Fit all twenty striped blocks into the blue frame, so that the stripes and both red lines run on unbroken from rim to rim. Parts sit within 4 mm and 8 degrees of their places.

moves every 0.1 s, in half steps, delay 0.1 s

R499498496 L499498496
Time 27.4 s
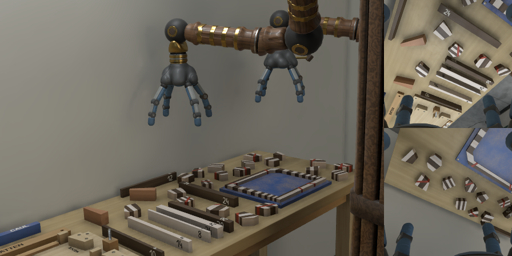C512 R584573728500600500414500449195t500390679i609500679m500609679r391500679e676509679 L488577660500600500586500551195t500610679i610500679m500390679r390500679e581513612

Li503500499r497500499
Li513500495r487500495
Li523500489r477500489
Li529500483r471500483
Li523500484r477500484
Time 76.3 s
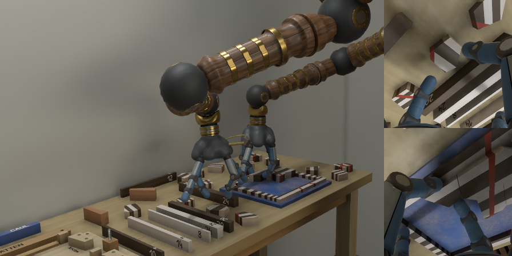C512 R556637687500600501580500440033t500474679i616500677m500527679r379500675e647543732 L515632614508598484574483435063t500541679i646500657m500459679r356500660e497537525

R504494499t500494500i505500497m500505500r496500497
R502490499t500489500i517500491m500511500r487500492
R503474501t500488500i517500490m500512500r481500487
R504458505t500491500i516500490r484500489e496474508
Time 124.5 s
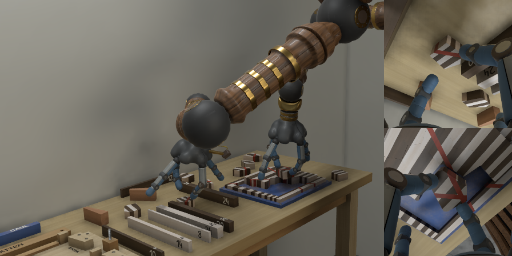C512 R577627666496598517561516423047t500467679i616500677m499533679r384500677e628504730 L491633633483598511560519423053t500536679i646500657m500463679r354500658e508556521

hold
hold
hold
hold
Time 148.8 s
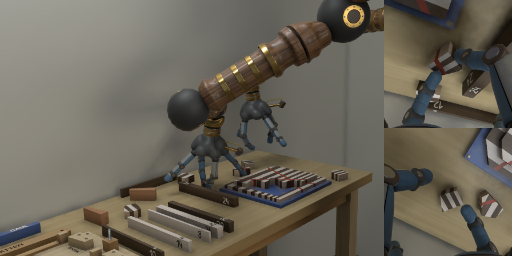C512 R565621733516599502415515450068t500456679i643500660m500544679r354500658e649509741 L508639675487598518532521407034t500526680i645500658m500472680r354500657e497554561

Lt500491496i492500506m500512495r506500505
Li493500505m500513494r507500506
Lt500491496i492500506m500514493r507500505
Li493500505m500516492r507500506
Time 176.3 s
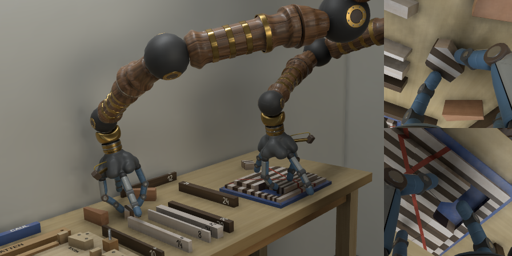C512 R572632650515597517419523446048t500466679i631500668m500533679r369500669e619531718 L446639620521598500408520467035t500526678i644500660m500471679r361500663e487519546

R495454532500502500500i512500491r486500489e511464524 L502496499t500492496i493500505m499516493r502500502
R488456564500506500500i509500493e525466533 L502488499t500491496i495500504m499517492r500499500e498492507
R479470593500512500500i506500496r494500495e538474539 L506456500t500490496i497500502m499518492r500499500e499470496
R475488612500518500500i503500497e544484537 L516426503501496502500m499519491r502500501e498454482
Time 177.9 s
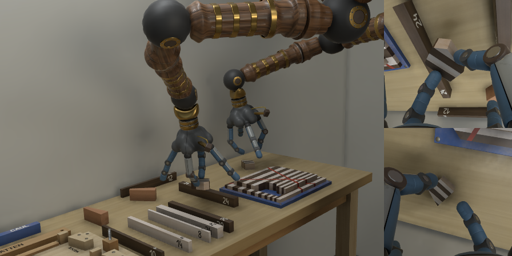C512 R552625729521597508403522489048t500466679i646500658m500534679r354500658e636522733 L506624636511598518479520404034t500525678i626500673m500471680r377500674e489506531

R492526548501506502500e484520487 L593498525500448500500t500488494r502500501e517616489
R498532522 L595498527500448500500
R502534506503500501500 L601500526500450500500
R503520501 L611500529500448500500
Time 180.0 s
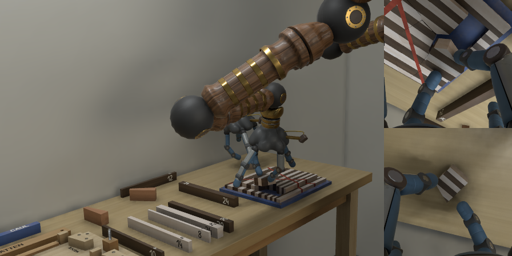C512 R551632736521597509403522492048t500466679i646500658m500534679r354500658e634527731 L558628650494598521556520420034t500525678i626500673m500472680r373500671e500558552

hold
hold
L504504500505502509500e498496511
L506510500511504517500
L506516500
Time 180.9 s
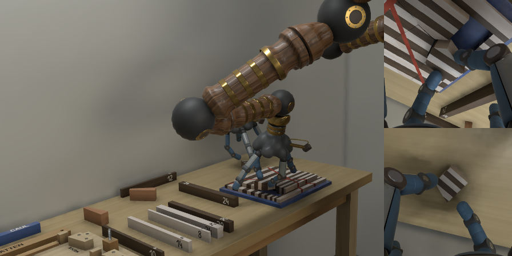C512 R551632736521597509403522492048t500466679i646500658m500534679r354500658e634526731 L558632650486596525553529420034t500525679i626500673m500472680r371500670e500559554

L503516503
L503514503
L501510504
hold
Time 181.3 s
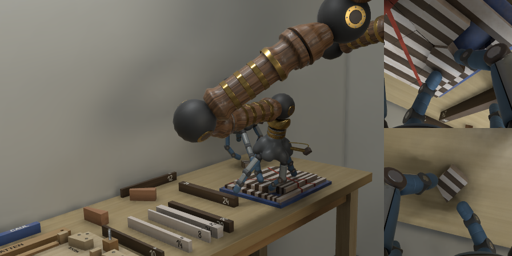C512 R551632736521597509403522492048t500466679i646500658m500534679r354500658e634527731 L559635651486596525553529420034t500526679i626500673m500472680r371500670e501560554

L501502502
hold
hold
R506524498t500504499m500498500 Lt500490496m500519490r498500498
R508546499t500506499m500496500 Lt500497499i501500499m500507497r499500499
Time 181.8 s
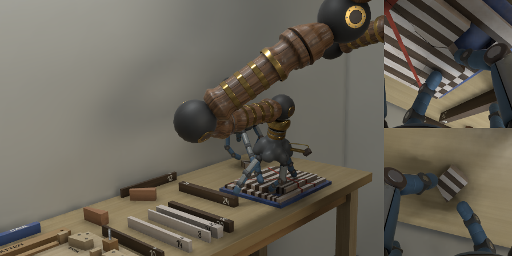C512 R551633736521597509403522492048t500466679i646500658m500534679r354500658e634528730 L559636651486596525553529420034t500526679i627500673m500472680r371500670e501561554

R506534498m500496500 Lt500501500i501500500m500499500r500500501
R499508498t500505500m500495500 Lm500498500r501500501
Rt500504500m500495500 Lt500501499i502500499m500497500
Rt500504500m500495500 L503498501t500502499m500496500
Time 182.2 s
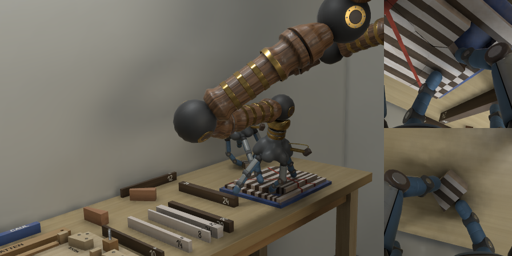C512 R551639736521597509403522492038t500472678i646500658m500530679r354500658e633531729 L559636651486596525553529420037t500528679i626500673m500472679r370500670e501561554

Rt500504500m500495500 L503494501t500505499i505500497m500494500r496500497
Rt500504500m500495500 L502488499t500511500i511500492m500490500r489500493
Rt500504500m500495500 L502474499t500511500i509500494r488500491
Rt500502500m500500499 L499458496t500506500i513500490r489500492
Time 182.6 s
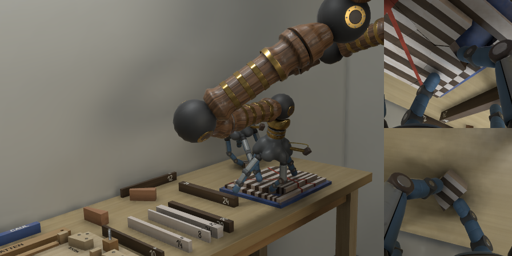C512 R551639736521597509403522492029t500477679i646500658m500525679r354500658e633531729 L558634651486596525553529420053t500536679i633500669m500464679r365500666e501560555

R503496501t500505497i499500501m500492495r502500501 L480442480497500499500r492500494
R503488501t500510494i495500504m500484491r506500505 L455434459495500498500i507500494m500499499e473440450
R503460497t500514492i492500507m500478489r508500506e501476508 L431442440492500496500i505500496r497500498e472420419
R505434485i492500506m500480490r508500506e506462515 L414456427490500495500e482412398
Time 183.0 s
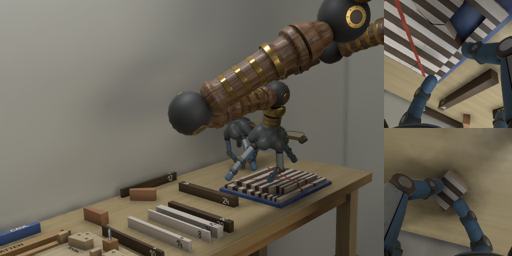C512 R551637736521597509403522492027t500477679i643500660m500523678r358500661e634528730 L551621645488596523553526420060t500540679i643500660m500460679r355500659e496548543

R509432450500494500500t500515492i492500506m500482491r508500506e510464515 L407462421489500493500e493406394
R515446413498488501500i492500506r508500506e506472511 L407464421487500494500i501500499r499500499e499406400
R517470391500484500500i492500505r508500505e496484501 L405464422487498494500i502500498e509410414
R519490384499480498500i492500505r508500505e486498492 L406464424485498493500
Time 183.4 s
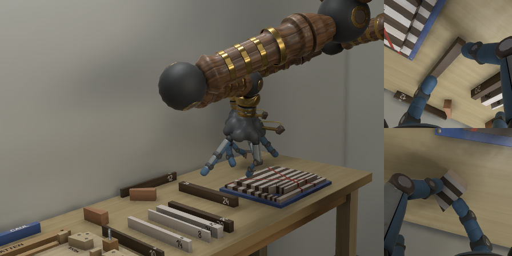C512 R552625725520598510403521488026t500477679i635500667m500522678r366500667e636522733 L533614630492598516554518418060t500540679i644500659m500460679r356500659e496532525

R519500378497478499500i492500505r508500505e478504487 L406466424485500493500
R520498380497476499500i492500505r508500505e475504484 L406466424487500494500i503500497
R521498379499476498500t500516491i492500505r509500505e468508478 L409466427488500496500
R521500377499476498500e462506473 L417466431490500495500
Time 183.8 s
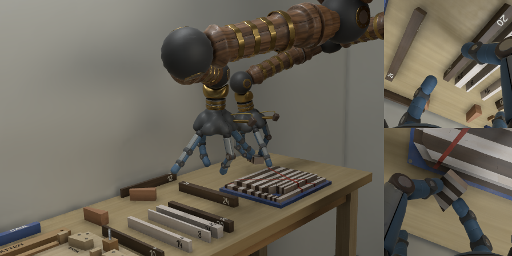C512 R556623696518597514407521469026t500477679i624500674m500522678r377500674e631521730 L509606610498600505555505417060t500540679i644500660m500460679r356500659e501510504

R520500380500474500500e456510467 L437474444492500496500
R518500380498474501500i499500500m499483491r504500502e455508465 L456482461
R520500380497478499500e451510459 L478490480
R520498382499480498500e448516453
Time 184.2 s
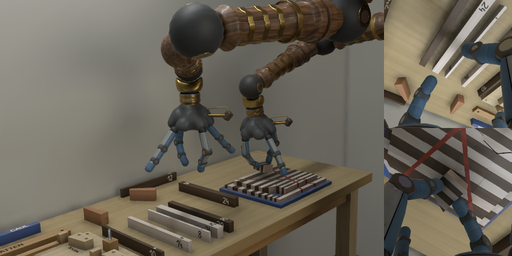C512 R559624672515597517414521454026t500477679i620500676m500523678r382500676e624522725 L496601600500600501555501416060t500540679i644500660m500460679r356500659e505504499

R520500386500482500500i498500500m500483492e447514449
R517506396498486501500e452514450
R513514425497490499500i497500501
R509520456
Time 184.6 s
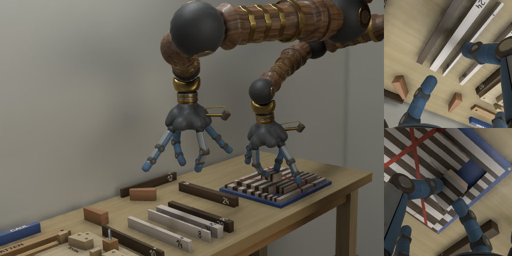C512 R563624647513597519421522443026t500477679i618500676m500523678r384500677e613525714 L496601599500600501555501416060t500540679i644500660m500460679r356500659e505503498

R506514483498498501500
R503504497
hold
hold
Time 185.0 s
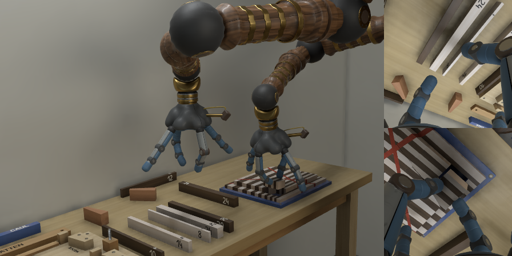C512 R564627642513597518423521440026t500477679i616500677m500523678r384500677e611528711 L496601599500600501555501416060t500540679i644500660m500460679r356500659e505503499

R502502499503500497500
R501504497506500493500
R501512497504500494500
R501520502 L502498499
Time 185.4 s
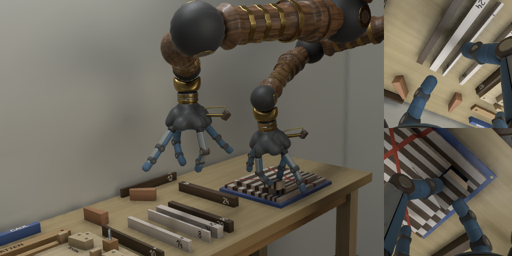C512 R564628641516597521423525441026t500477679i616500677m500523678r384500677e608528708 L496601599500600501555501416060t500540679i644500660m500460679r356500659e505503498

R503518503
R503510503
R503510503
R503514501
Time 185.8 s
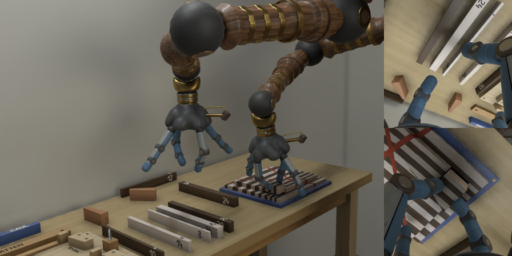C512 R564632642516596521424526441026t500477679i616500677m500523678r384500677e609531708 L496601599500600501555501416060t500540679i644500660m500460679r356500659e505503499

R502514499i499500500m499484492
R504510499
R504506499
hold
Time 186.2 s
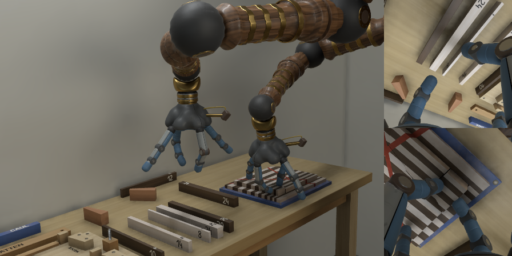C512 R564635642516596521423526441026t500477679i615500677m500523678r384500677e609532707 L495601599500600501555501416060t500540679i644500660m500460679r356500659e505503499

hold
hold
Rt500508495m500492496
Rt500500501m500499500
Rt500499500m500501500
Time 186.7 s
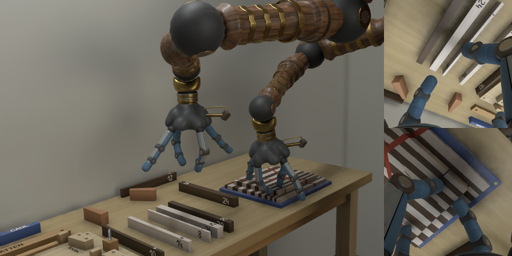C512 R564635642516596521423526441027t500477679i615500677m500523678r384500677e609532707 L496601599500600501555501416060t500540679i644500660m500460679r356500659e505503499

Rt500498500m500502500
Rt500497500m500503500
Rt500496500i502500499m500503500r498500499
R503494501t500491500i514500493m500509500r485500492e494492496
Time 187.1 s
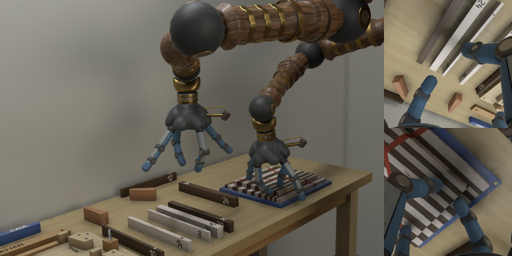C512 R564635642516596521423526441032t500474679i615500677m500526678r384500677e609532707 L496601599500600501555501416060t500540679i644500660m500460679r356500659e505503499

R502488499t500488499i517500491m500512500r483500491
R502474499t500490500i521500488r483500490
R504456500i515500490r486500490
R506426500498506501500i512500491r489500492e502464516
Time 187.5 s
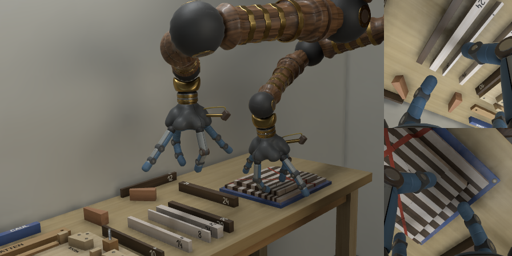C512 R564630642516596521423526441055t500462679i637500665m500537678r365500667e609529709 L495601599500600501555501416060t500540679i644500660m500460679r356500659e505503499

R514402497497518503500i509500493r490500491e507452525
R530390493495542508500r493500494
R545390490490566512500
R556398490488578515500e561486561
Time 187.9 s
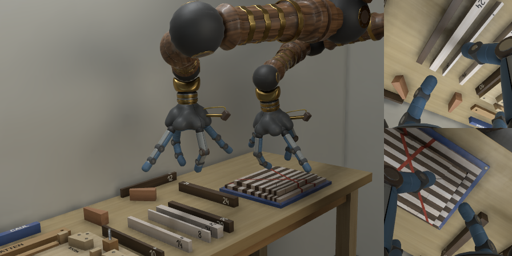C512 R569607640514598511408517466057t500462679i646500658m500538679r355500658e616521718 L495601599500600501555501416060t500540679i644500660m500460679r356500659e505503499

R562406488489580517500e561486554
R563408485494578517500e553488544
R560410484495572517500e540480532
R550426486498552511500
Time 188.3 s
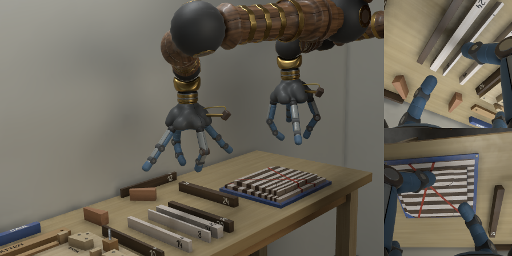C512 R580589638504600501401504516057t500462679i646500658m500538679r354500658e625518727 L496601599500600501555501416060t500540679i644500660m500460679r356500659e505503498

R537446491500532506500
R521470494501516502500
hold
hold
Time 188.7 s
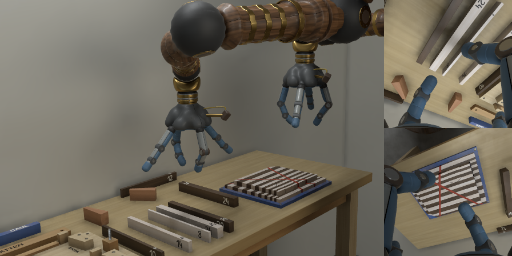C512 R586579636500600501407499537057t500462679i646500658m500538679r354500658e629514730 L495601599500600501555501416060t500540679i644500660m500460679r356500659e505504498

hold
hold
hold
hold
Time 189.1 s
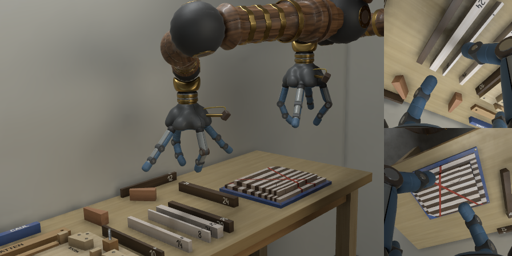C512 R586579636500600501407500537057t500462679i646500658m500538679r354500658e629514730 L496601599500600501555501416060t500540679i644500660m500460679r356500659e505504498

hold
hold
hold
hold
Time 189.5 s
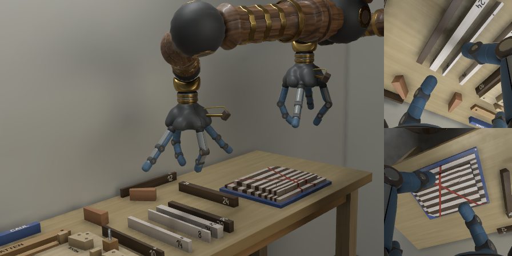C512 R586579636500600501407500537057t500462679i646500658m500538679r354500658e629514730 L495601599500600501555501416060t500540679i644500660m500460679r356500659e505504498

hold
hold
hold
hold
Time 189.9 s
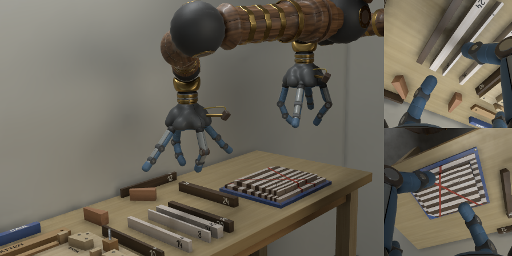C512 R586579636500600501407500537057t500462679i646500658m500538679r354500658e629514730 L495601599500600501555501416060t500540679i644500660m500460679r356500659e505504498

done
